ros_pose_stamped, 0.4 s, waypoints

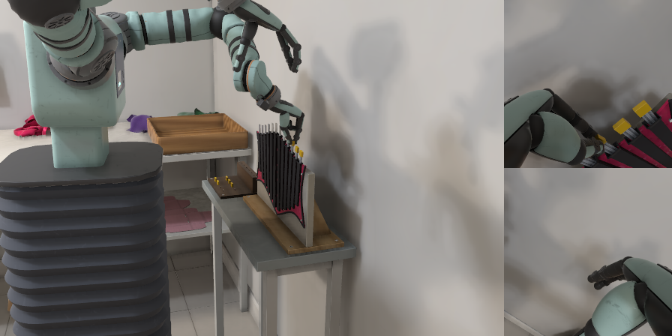R 359 -336 483, 0 0 -100, 100 0 0, 81, tips 13 -10 103, 18 89 104, 3 90 105. L 488 6 259, 8 9 -99, -98 -20 -9, 0, tips 12 -34 104, 14 -45 106, 5 -37 53. Base. Camera 201 -1249 581, 14 95 -29, 99 -15 0
right_pose: {position: {x: 0.3587, y: -0.3356, z: 0.4830}, orientation: {x: -0.707, y: -0.707, z: 0.000, w: 0.002}}
right_gripper: {position: 0.0806}
right_thumb: {thumb_x: 0.0126, thumb_y: -0.0104, thumb_z: 0.1033}
right_index: {index_x: 0.0178, index_y: 0.0890, index_z: 0.1043}
right_middle: {middle_x: 0.0034, middle_y: 0.0896, middle_z: 0.1053}
left_pose: {position: {x: 0.4881, y: 0.0063, z: 0.2592}, orientation: {x: -0.773, y: 0.632, z: -0.004, w: 0.058}}
left_gripper: {position: 0.0000}
left_thumb: {thumb_x: 0.0123, thumb_y: -0.0341, thumb_z: 0.1042}
left_index: {index_x: 0.0136, index_y: -0.0451, index_z: 0.1058}
left_middle: {middle_x: 0.0054, middle_y: -0.0374, middle_z: 0.0532}
base: {forward: 0.0000, left: 0.0000, turn_left: 0.000}

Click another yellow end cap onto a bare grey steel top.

right_pose: {position: {x: 0.3590, y: -0.3355, z: 0.4829}, orientation: {x: -0.707, y: -0.707, z: 0.000, w: 0.001}}
right_thumb: {thumb_x: 0.0126, thumb_y: -0.0103, thumb_z: 0.1033}
left_pose: {position: {x: 0.4884, y: 0.0051, z: 0.2767}, orientation: {x: -0.773, y: 0.632, z: -0.004, w: 0.058}}
left_thumb: {thumb_x: 0.0159, thumb_y: -0.0474, thumb_z: 0.0995}
left_index: {index_x: 0.0156, index_y: -0.0313, index_z: 0.1009}
left_middle: {middle_x: 0.0054, middle_y: -0.0384, middle_z: 0.0522}
base: {forward: 0.0000, left: -0.0001, turn_left: 0.000}
